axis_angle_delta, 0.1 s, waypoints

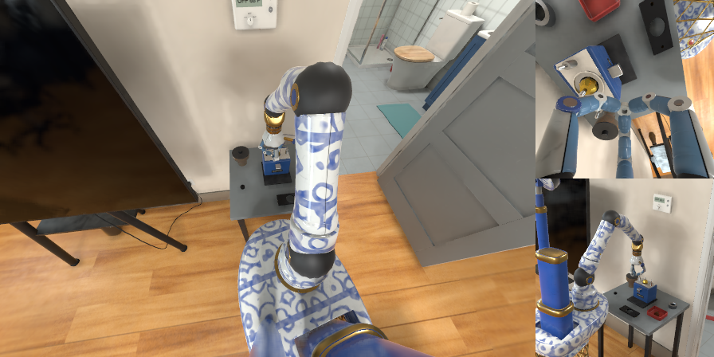R 502 -77 868, 0 0 -100, -40 92 0, 14, tips 0 -15 132, 13 7 131, -13 7 131. Base. Camera 6 127 1476, 53 -19 -83, -34 -94 0

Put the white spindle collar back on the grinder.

position: 5.4 -4.1 -1.0; rotation: -0.03 -0.03 -1.00 2.3; gripper: 0.0; thumb: 0.0 0.4 -0.2; index: -0.5 -0.2 -0.3; middle: 0.6 -0.3 -0.4
base: 0.0 0.0 0.0
